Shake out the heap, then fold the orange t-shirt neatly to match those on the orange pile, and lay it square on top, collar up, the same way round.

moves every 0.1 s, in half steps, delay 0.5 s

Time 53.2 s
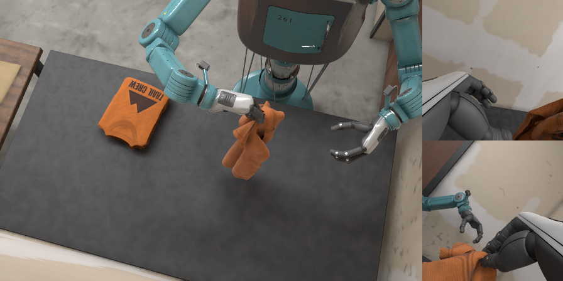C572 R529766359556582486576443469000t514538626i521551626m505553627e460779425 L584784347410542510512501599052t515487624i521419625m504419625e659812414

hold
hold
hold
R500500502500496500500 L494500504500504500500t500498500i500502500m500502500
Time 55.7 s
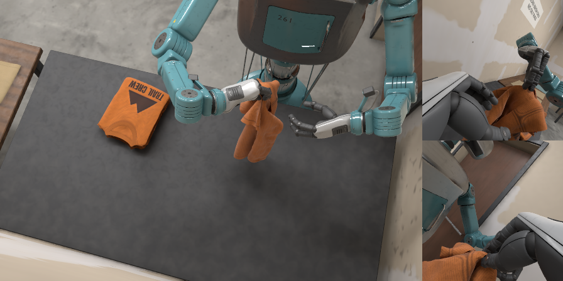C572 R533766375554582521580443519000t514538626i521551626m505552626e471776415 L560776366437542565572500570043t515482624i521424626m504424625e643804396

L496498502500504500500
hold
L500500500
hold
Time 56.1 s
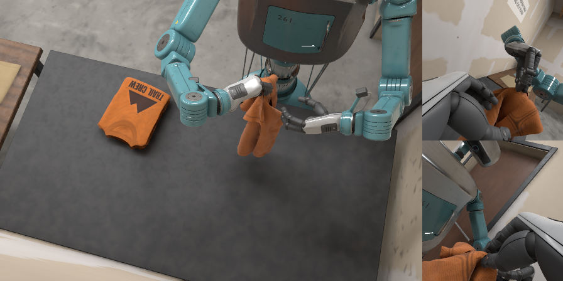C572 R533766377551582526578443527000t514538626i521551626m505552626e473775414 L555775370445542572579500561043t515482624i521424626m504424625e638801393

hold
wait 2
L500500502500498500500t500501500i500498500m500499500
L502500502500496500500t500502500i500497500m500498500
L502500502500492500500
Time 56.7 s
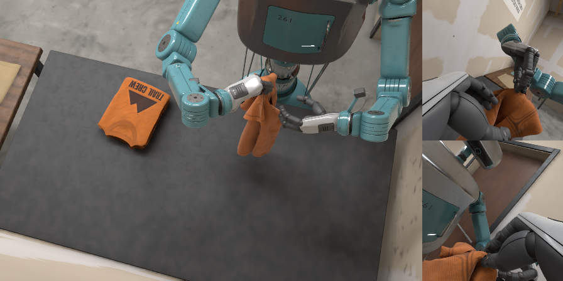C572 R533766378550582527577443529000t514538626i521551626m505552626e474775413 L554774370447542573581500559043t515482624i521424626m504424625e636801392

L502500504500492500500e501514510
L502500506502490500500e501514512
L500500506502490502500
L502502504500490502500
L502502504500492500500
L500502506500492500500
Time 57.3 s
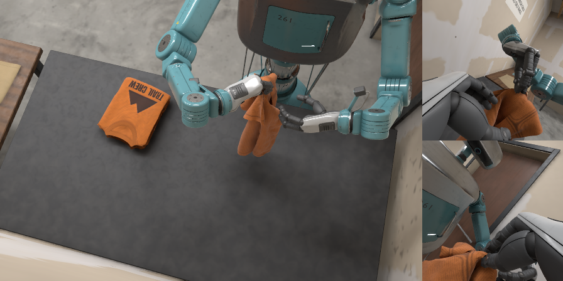C572 R533766378550582527577443529000t514538626i521551626m505552626e474775413 L554774371444542571578500562047t515484624i521422626m504422626e637802393

L500502506502490500500
L500502506500490500500
L500500506500492502500
L500502506500492502500
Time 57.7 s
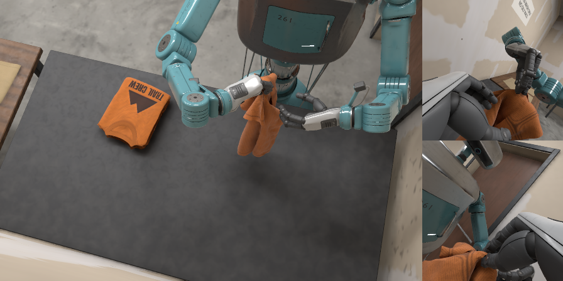C572 R533766378550582527577443529000t514538626i521551626m505552626e474775413 L554775372439541568574500567047t515484624i521422626m504422626e638804395

L500502506502490500500
L500502506502490500500
L498502506500492500500
L498502506500492500500
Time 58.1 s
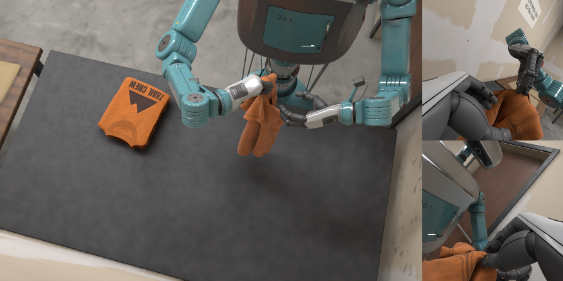C572 R533766378550582527577443529000t514538626i521551626m505552626e474775413 L554775373434541563570500572047t515484624i521422626m504422626e640806397

L498504508500490502500
L498504508500490502500
L498502508500490500500
L498502506502492500500
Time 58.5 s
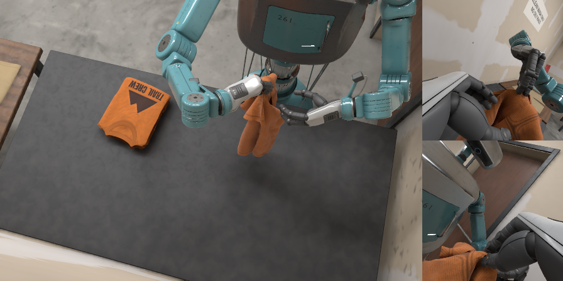C572 R533766378550582527577443529000t514538626i521551626m505552626e474775413 L554775374430540559564500577047t515484624i521422626m504422626e641808400

L498502506502492502500
L498502508500490502500
L498504508500490500500
L496504508500490500500
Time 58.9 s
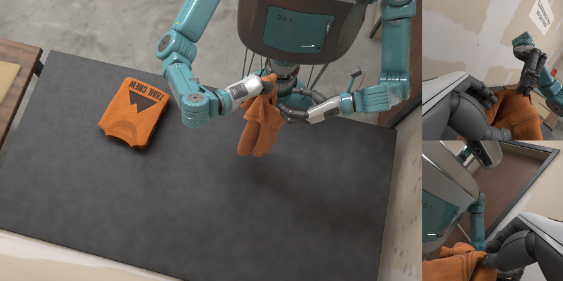C572 R533766378550582527577443529000t514538626i521551626m505552626e474775413 L553776375425539553558501581047t515484624i521422626m504422626e642811403

L496504506500490500500
L496504508502492500500
L496504508502492500500
L496504508500490500500
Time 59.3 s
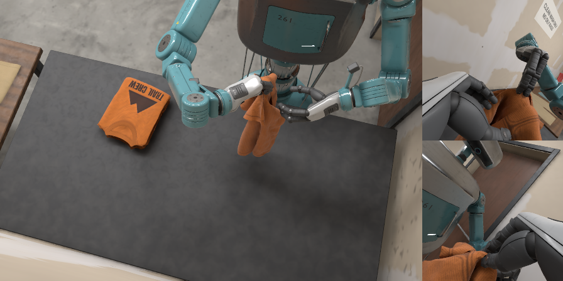C572 R533766378550582527577443529000t514538626i521551626m505552626e474775413 L553776376421539548552501585047t515484624i521422626m504422626e643812405

L496504508500490502500
L494504508500492502500
L494504508500492500500
L494506508500492500500
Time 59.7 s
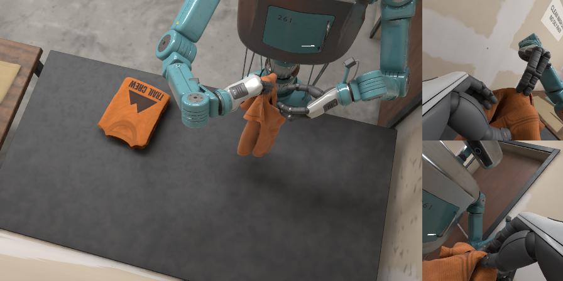C572 R533766378550582527577443529000t514538626i521551626m505552626e474775413 L552777377419538544547500588047t515484624i521422626m504422626e642814407

L492506508500494500500
L487506509
L483508511
L477510511
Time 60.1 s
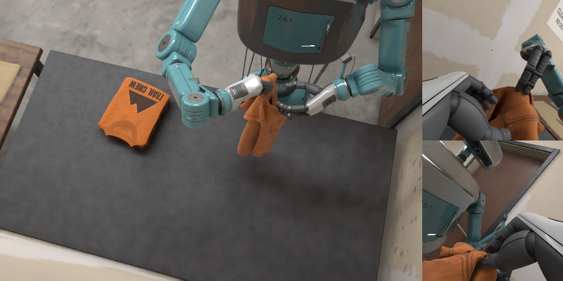C572 R533766378550582527577443529000t514538626i521551626m505552626e474775413 L550778379415538538541500591047t515484624i521422626m504422626e642816409

L475510511
L477510509
L479508509
L484506507
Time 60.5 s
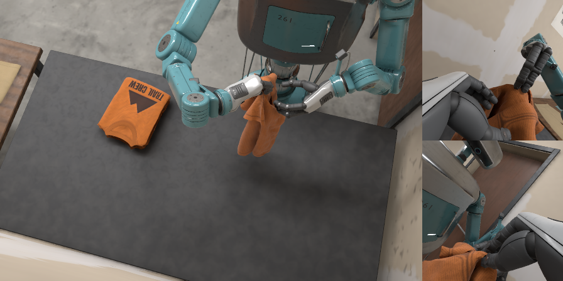C572 R533766378550582527577443529000t514538626i521551626m505552626e474775413 L548779380414538534537500593047t515484624i521422626m504422626e640818411

L490504505
Rm500484491 L496502502
hold
hold
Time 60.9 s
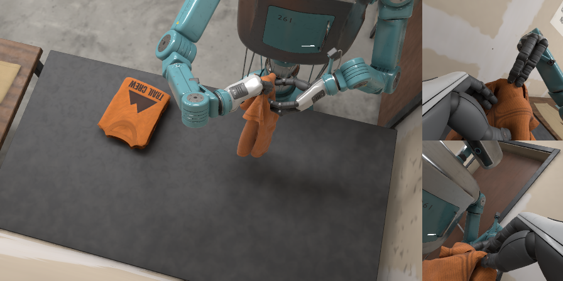C572 R533766378550582527577443529000t514538626i521551626m505552626e474775413 L544781383414538534537500593047t515484624i521422626m504422625e637819413

L500500500
hold
hold
hold
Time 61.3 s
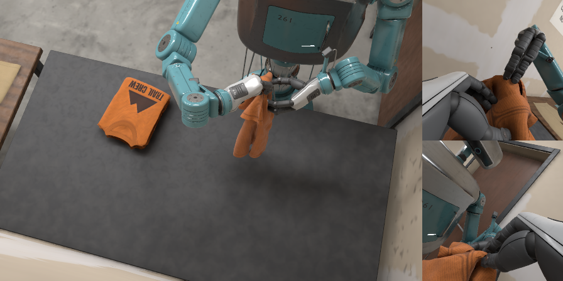C572 R533766378550582527577443529000t514538626i521551626m505552626e474775413 L541782384414538534537500593047t515484624i521422626m504422625e635820414

hold
hold
hold
hold
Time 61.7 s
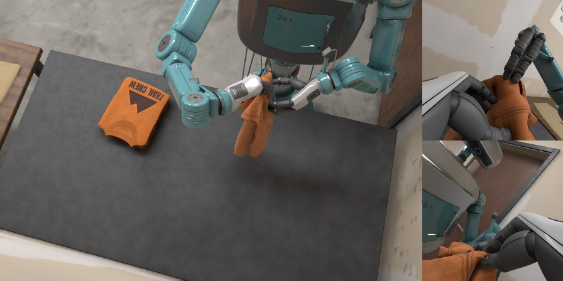C572 R533766378550582527577443529000t513538626i521551626m504552626e474775413 L541782384414538534537500593047t515484624i521422626m504422625e635820414

hold
hold
hold
Lt500499500i500501500m500501500
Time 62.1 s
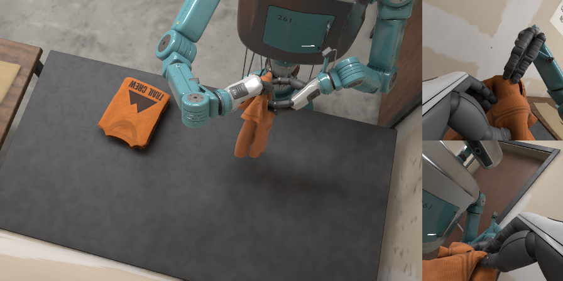C572 R533766378550582527577443529000t513538626i521551626m504552626e474775413 L541782384414538534537500593047t515484624i521422626m504422625e635820414

Lt500495500i500506500m500505500
hold
Lt500495500i500506500m500505500
Lt500496500i500506500m500505500
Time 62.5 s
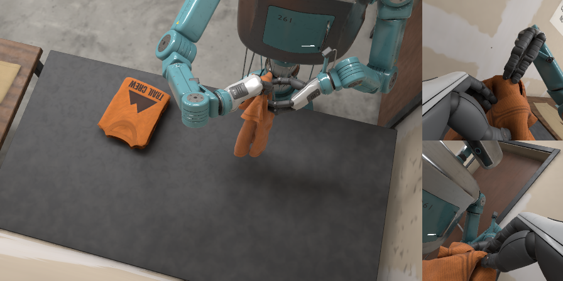C572 R533766378550582527577443529000t513538626i521551626m504552626e474775413 L541782384414538534537500593047t515484624i521422626m504422625e635820414

Lt500496500i500507500m500505500
Li500507500m500505500
Lt500496500i500507500m500505500
Lt500496500i500507500m500506500
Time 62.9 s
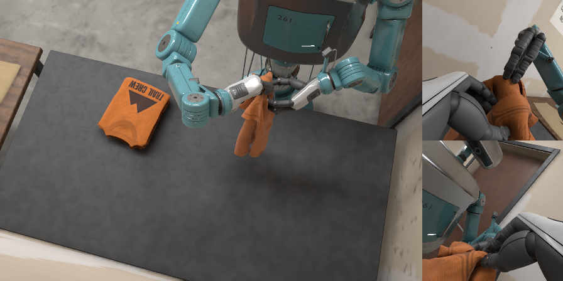C572 R533766378550582527577443529000t513538626i521551626m504552626e474775413 L541782384414538534537500593039t515480624i521427626m504426625e635820414

Lt500496500i500507499m500506500
Lt500496500i500507499m500506500
Lt500496500i500507500m500506500
Lt500495500m500506500
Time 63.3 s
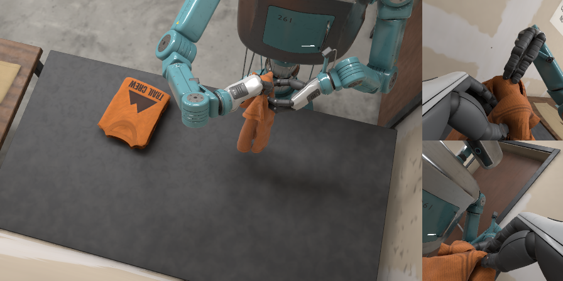C572 R533766378550582527577443529000t513538626i521551626m504552626e474775413 L541782384414538534537500593028t515476624i521434626m504432626e635820414

Lt500495500i500506500m500506500
Lt500495500i500507499m500506500
Lt500495500i500507499m500506500
Lt500495500i500506499m500506500
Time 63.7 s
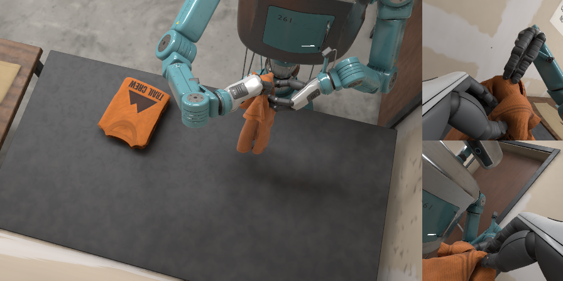C572 R533766378550582527577443529000t513538626i521551626m504552626e474775413 L541782384414538534537500593016t515472624i521442625m504439626e635820414

Lt500494500m500506500
Lt500496499i500502499m500502499
Lt501481494i498512495m501507496
Lt503467486i497522490m501512493
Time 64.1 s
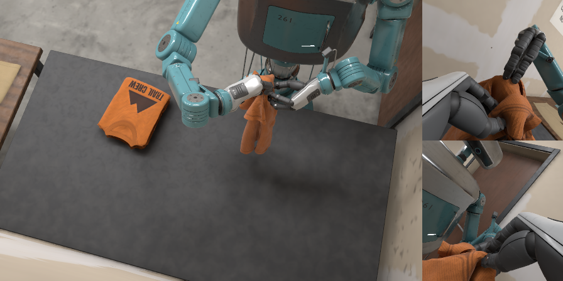C572 R533766378550582527577443529000t513538626i521551626m504552626e474775413 L541782384414538534537500593004t515467625i521449626m504446626e635820414

Lt505460479i496528485m501515491
hold
hold
Lt505459479m500515491
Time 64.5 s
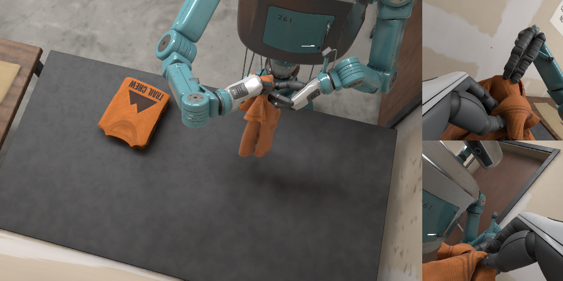C572 R533766378550582527577443529000t513538626i521551626m504552626e474775413 L541782384414538534537500593001t515466625i521449626m504450626e635820414

hold
hold
hold
hold
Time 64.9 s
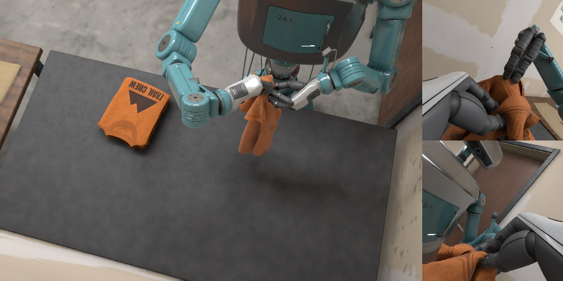C572 R533766378550582527577443529000t513538626i521551626m504552626e474775413 L541782384414538534537500593000t516465625i522451625m505450626e635820414

hold
hold
hold
hold
hold
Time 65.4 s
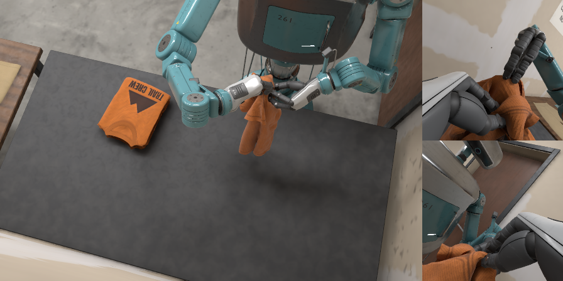C572 R533766378550582527577443529000t513538626i521551626m504552626e474775413 L541782384414538534537500593000t516465625i522451625m504451626e635820414

Rt506540479i497475487m501486492
Rt504520491i499494497m500500497
R500498500t502491498i500518501m501517499
Rt502475499i500528499m500526499
Rt502470500i500528499m501524500
Rt500479501i500517499
Rt500493500
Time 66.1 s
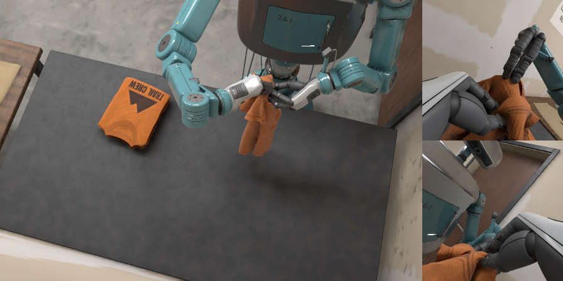C572 R533766378550582527577443529000t513538625i521551626m502552626e474775413 L541782384414538534537500593000t516465625i522451625m504451626e635820414

Ri499500500
Ri500499500 L500500500
hold
hold
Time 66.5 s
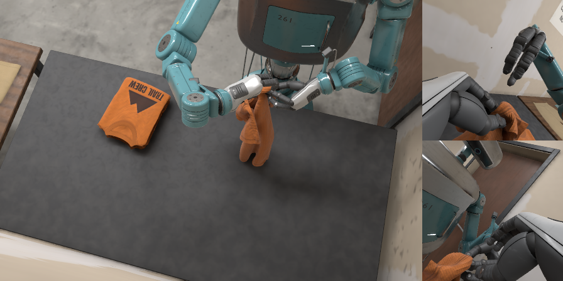C572 R533766378550582527577443529051t515513624i521580626m504579625e474775413 L541782384414538534537500593000t516465625i522451625m504451625e635820414

R498500500
R498498500
R498498500
R496496502
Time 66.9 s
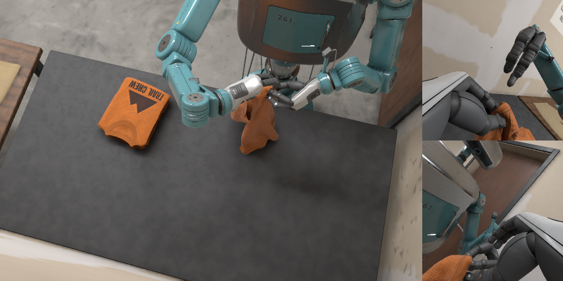C572 R533766378550582527577443529053t515513625i521580625m504581625e474775413 L541782384414538534537500593000t516465625i522451625m504451626e635820414

R496496502
R494496500502504500500
R490494499508512500500 L502498500498498498500
R480492499512518503500 L504496498494498498500
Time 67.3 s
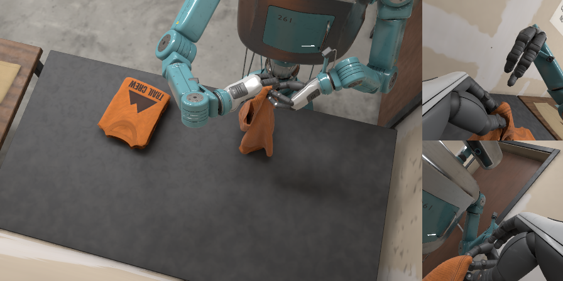C572 R533766378550582527577443529053t515513625i521580625m504581625e474775413 L541782384414538534537500593000t516465625i522451625m504451626e635820414

R470488496514520503500 L508492496492498498500
R464486496514522503500 L512490493494498496500
R458484493514522505500 L515488491494498496500
R452484493514520505500 L515486491494498496500
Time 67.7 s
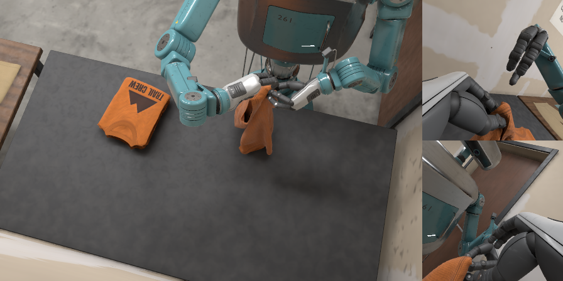C572 R532765378551582527578443526053t515513625i521580625m504581625e473774413 L541782384414538534537500593000t516465625i522451625m504451626e635820414

R450484491514520503500 L517486491494498496500
R454486491514522503500 L519484489494498498500
R458490491512522503500 L519482487492498498500
R460496492514522503500 L519480487490496495500
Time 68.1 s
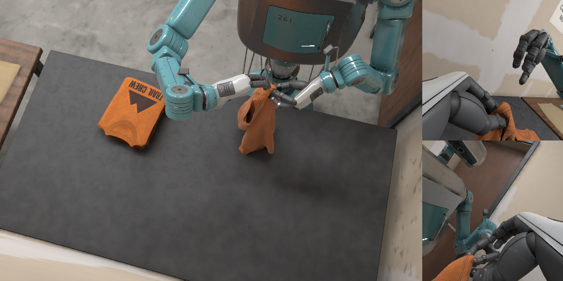C572 R526762377553580527582443508053t515513625i521580625m504581625e468774417 L543781382415542531535503593000t516465625i522451625m504451626e636818412

R463504490520524499500 L519480485489494491500
R465510490524526495500 L519474481485492487500
R465518490526526496500 L521468477483492485500
R465524490526526496500e474510532 L524464473483492487500
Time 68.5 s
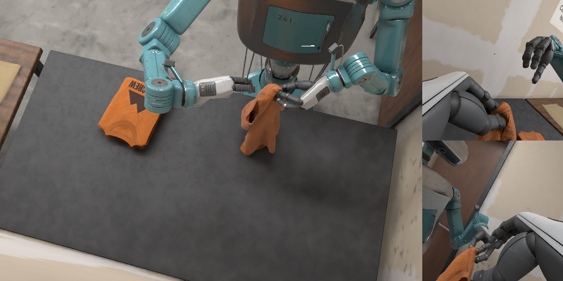C572 R516759376555579527583445489053t515513625i521580625m504581625e462772421 L547778380415545527534507594000t516465625i522451625m504451626e638816409

R465530488524526493500e474510534 L526462469483492487500
R467536488524526493500e478516535 L526460468481492487500
R469538488524528495500 L526458468481492487500
R473540488524528495500 L526458468483492485500
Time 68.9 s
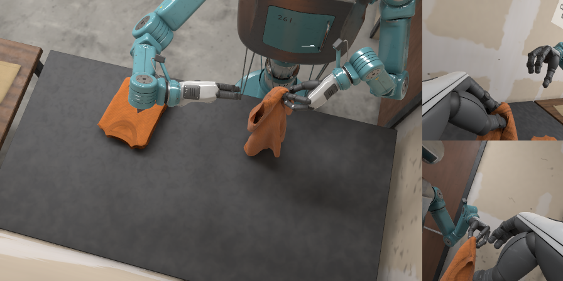C572 R508760374561574528578448466053t515513625i521580625m504581625e457772426 L551773376418554519531514594000t516465625i522451625m504451626e639812403

R477542491524526493500 L524456467483492485500
R481544491526526494500 L520460469483492487500
R484544493526528496500 L518464473483492487500
R490544495524528493500 L515466477483490487500
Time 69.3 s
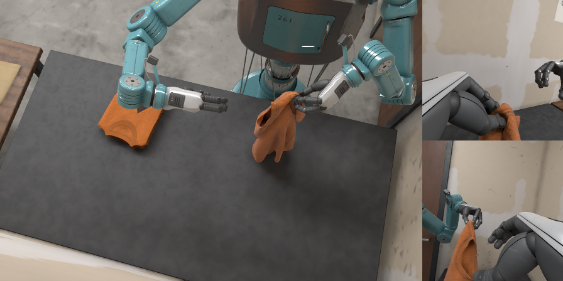C572 R501766371570565528567453443052t515513625i521580625m504581625e452775433 L557765369423563506527524593000t516465625i522451625m504451625e641803395

R496544496521528489500 L513468479483490487500
R500546494517526487500 L511470481485490487500
R506548494515526485500 L509472483487488487500
R512550495517528483500 L509474483487488487500
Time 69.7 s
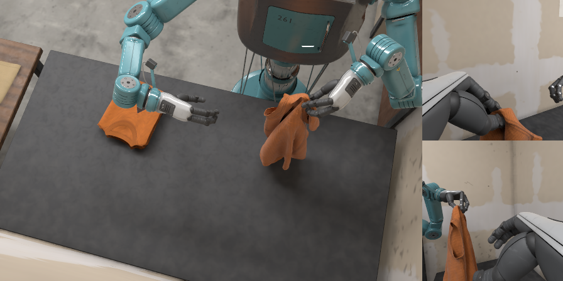C572 R496775369578557525552464422052t515513625i521580625m504581625e448779440 L562757362430571493524533591000t516465625i522451625m504451625e643793388

R516552495517528483500 L509474483487490487500
R520554495515528485500e498518538 L507476484487490487500
R526558494515528485500 L507476484487488487500
R530560494517528485500 L505476486487488487500
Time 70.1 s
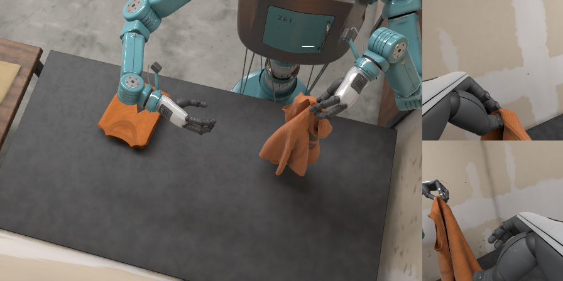C572 R496784367587547517532473409052t515513625i521580625m504581625e446784449 L565750357438576480522541588000t516465625i522451625m504451625e643785383

R534562494517528485500 L505478486487490487500
R536560494515526485500 L503480488487490487500
R536552494513522487500 L503484490489490489500
R530542496511518491500 L500486494490492491500
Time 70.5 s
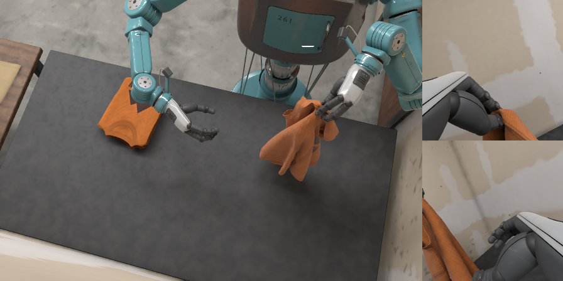C572 R500795365594535503509482402052t515513625i521580625m504581625e445789458 L567745353448579467519548586000t516465625i522451625m504451625e642777380

R522532497508514492500 L500490496494496494500
R516522497506510494500 L498494498496498496500
hold
hold
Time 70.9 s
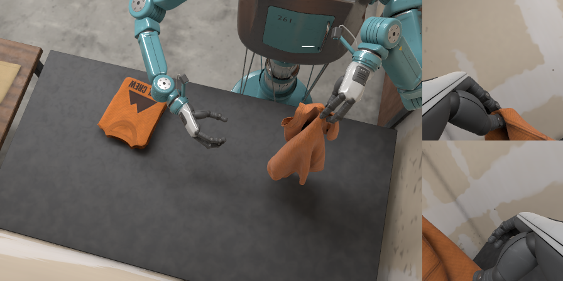C572 R508808364596524487489494401052t515513625i521580625m504581625e447794463 L568740349458579456517555582000t516465625i522451625m504451625e641770378

hold
hold
hold
hold
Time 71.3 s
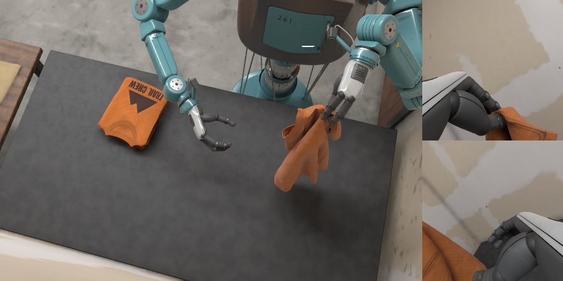C572 R512814363596520480479500402052t515513625i521580625m504581625e449797464 L569739348463579451517557580000t516465625i522451625m504451625e640767377

hold
hold
hold
hold
